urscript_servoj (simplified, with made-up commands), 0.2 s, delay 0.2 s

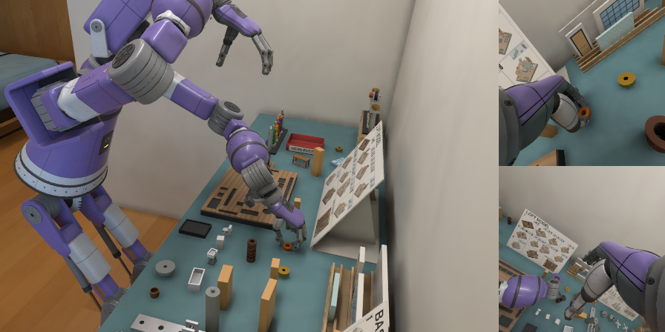R joints 140 20 -61 95 79 -115 69, 462 -26 1304, 0 0 -100, 100 0 0, 96, tips 15 -12 123, 21 106 124, 4 106 125, -13 107 122. L joints 90 8 -84 67 32 -65 69, 619 -36 815, 0 0 -100, -100 0 0, 17, tips 15 -32 123, 23 -66 125, 5 -63 124, -10 -41 61. Torso joints 433. Base. Camera 721 -963 1552, -21 86 -47, 96 27 6
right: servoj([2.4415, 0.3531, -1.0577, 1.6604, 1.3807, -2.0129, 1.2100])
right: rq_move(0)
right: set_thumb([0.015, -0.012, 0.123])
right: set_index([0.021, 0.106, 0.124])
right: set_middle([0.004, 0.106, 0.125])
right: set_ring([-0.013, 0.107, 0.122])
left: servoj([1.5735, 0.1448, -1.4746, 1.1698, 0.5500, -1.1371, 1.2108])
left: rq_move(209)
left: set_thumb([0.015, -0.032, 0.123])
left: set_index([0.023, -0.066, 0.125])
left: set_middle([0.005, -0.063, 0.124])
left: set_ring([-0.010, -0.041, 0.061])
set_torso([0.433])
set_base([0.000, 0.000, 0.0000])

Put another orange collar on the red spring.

left: servoj([1.5974, 0.1598, -1.4672, 1.2103, 0.5699, -1.1710, 1.2089])
left: rq_move(249)
left: set_thumb([0.017, -0.056, 0.114])
left: set_index([0.022, -0.049, 0.120])
left: set_middle([0.005, -0.052, 0.120])
left: set_ring([-0.010, -0.042, 0.057])
